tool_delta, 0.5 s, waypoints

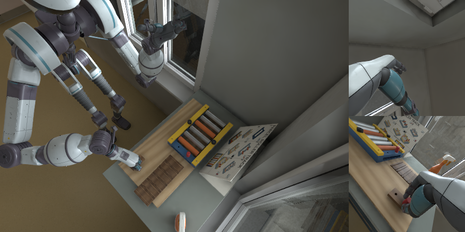R -197 1084 316, 0 100 0, 91 0 -42, 16, tips 22 39 153, 30 75 154, 6 75 154. L -42 488 659, -27 -73 -63, -95 30 5, 119, tips 21 14 152, 30 -130 154, 6 -130 154. Base. Camera 1937, 2 87 49, 100 -2 0

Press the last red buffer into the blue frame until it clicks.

R500500500500500500484t501517495i500489497m500495498 Lt500500500i500500500m500500500
